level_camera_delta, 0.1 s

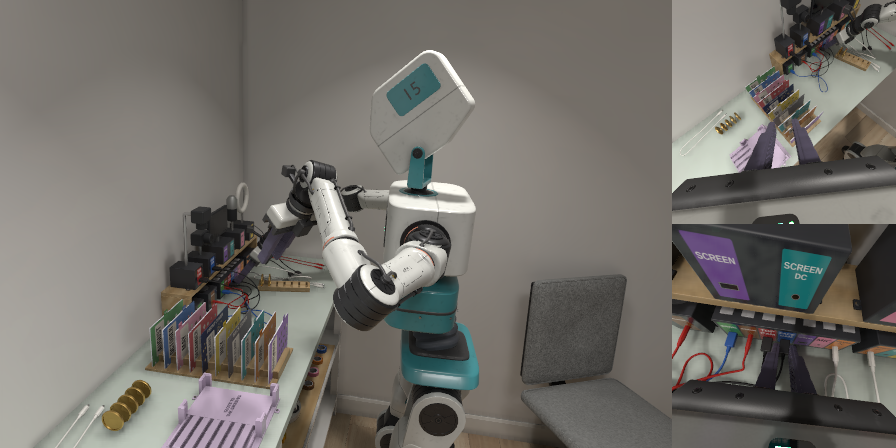R -327 732 1641, -57 82 10, 17 -1 99, 18. L -135 397 1035, -42 82 39, 68 0 73, 30. Base. Camera 767, 2 29 96, 100 -5 0

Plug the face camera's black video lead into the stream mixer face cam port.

R501501500500500499482 L500501500 B500500500
